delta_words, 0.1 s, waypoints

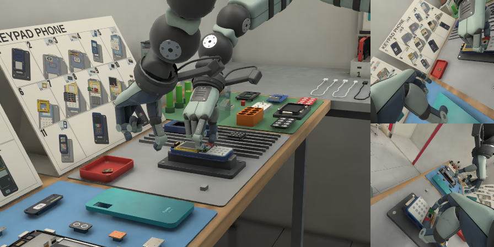R 36 315 928, 5 100 -5, -44 -2 -90, 18, tips 14 18 90, 14 60 92, 6 37 57, -8 34 50. L -74 256 787, 0 100 0, 69 0 -72, 40, tips 13 -3 97, 13 -76 98, 5 -36 62, -8 -34 55. Base. Camera 354, -1 28 96, 100 2 0

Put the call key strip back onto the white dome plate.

R right 0 tipaway 1 open 4t500498500i500503500m500500501r500500501 L down 1 ccw 1 tipright 1t500500500i500500499m500500500r500500500 B500500500
